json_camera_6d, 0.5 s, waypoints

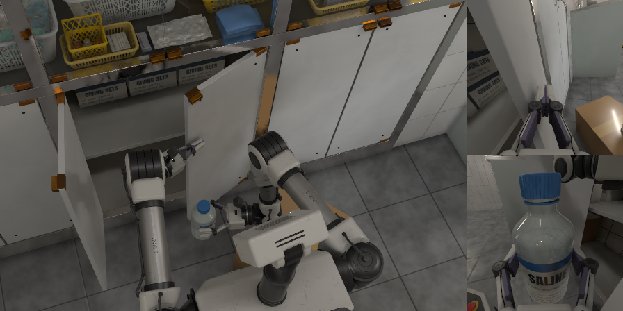R -101 197 1846, -100 8 0, -7 -86 50, 72. L -107 -35 1846, 75 -52 42, 62 77 -15, 0. Camera 2257, 6 -50 -86
{"right": {"position": [-0.101, 0.197, 1.846], "rotation": [-0.034, -0.498, -0.866, -0.067, -0.864, 0.499], "gripper": 0.072}, "left": {"position": [-0.107, -0.035, 1.846], "rotation": [0.247, -0.370, -0.895, 0.617, 0.772, -0.149], "gripper": 0.000}}

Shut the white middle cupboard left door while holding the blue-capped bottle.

{"right": {"position": [-0.101, 0.197, 1.845], "rotation": [-0.032, -0.502, -0.864, -0.064, -0.862, 0.503], "gripper": 0.067}, "left": {"position": [-0.136, -0.077, 1.869], "rotation": [0.222, -0.521, -0.824, 0.837, 0.535, -0.113], "gripper": 0.000}}
